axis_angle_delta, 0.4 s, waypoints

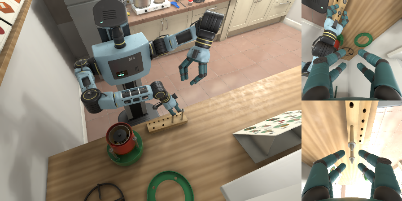R 413 182 902, 4 44 -90, -100 8 0, 29, tips 18 -23 131, 19 23 131, -19 23 131, -19 -23 131. L 475 205 1182, 25 -43 -87, 87 49 0, 26, tips 19 22 131, 19 -21 131, -19 -21 131, -19 21 131. Base. Camera 880 -77 1650, -61 15 -78, 35 93 -9

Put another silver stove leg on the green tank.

right position: -0.1 -0.1 -3.7; rotation: -0.13 0.01 0.99 0.3; gripper: 1.9; thumb: 0.0 0.5 0.0; index: 0.0 -0.6 0.0; middle: 0.0 -0.5 0.0; ring: 0.0 0.5 0.0
left position: 0.0 -0.1 -0.1; thumb: 0.0 0.1 0.0; index: 0.0 0.0 0.0; middle: 0.0 0.0 0.0; ring: 0.0 0.0 0.0
base: 0.0 0.0 0.0
